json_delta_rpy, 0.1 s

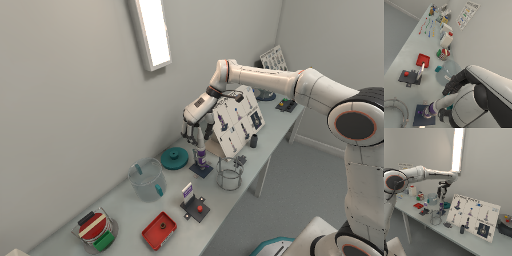R 628 123 209, 0 0 -100, 21 98 0, 36, tips 21 38 176, 33 95 178, 9 96 178, -14 57 93, -30 56 84. Base. Camera 159 446 702, 68 -42 -60, -57 -81 -9

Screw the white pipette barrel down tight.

{"arm": {"grip": 0.25, "thumb": {"thumb_x": -0.1, "thumb_y": 1.2, "thumb_z": 0.0}, "index": {"index_x": -0.1, "index_y": -2.9, "index_z": 0.0}, "middle": {"middle_x": 0.1, "middle_y": -2.0, "middle_z": 0.0}}}
